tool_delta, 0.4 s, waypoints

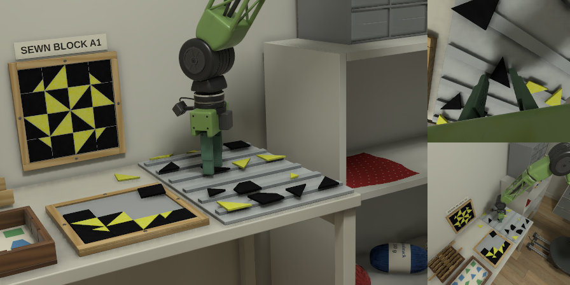R -25 423 1313, 0 100 0, 34 0 94, 42. Base. Camera 442, -1 27 96, 100 5 0

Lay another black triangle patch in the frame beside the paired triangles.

R500500500500500500488 B500500500
